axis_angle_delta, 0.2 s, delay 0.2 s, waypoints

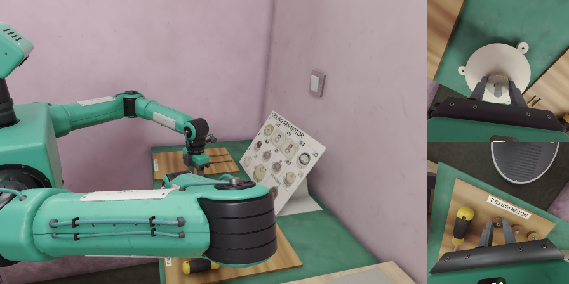R 426 -159 39, 0 0 -100, -35 94 0, 22. L 578 78 88, -1 0 -100, 16 -99 0, 49. Base. Camera 207 -744 651, 43 80 -41, 88 -47 2

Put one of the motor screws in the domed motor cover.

right position: 0.0 0.0 -0.5; rotation: 0.06 -0.18 -0.98 0.3
left position: 0.0 0.1 -0.1; rotation: -0.96 -0.29 -0.01 0.2; gripper: 3.8
base: 0.0 -0.1 0.0
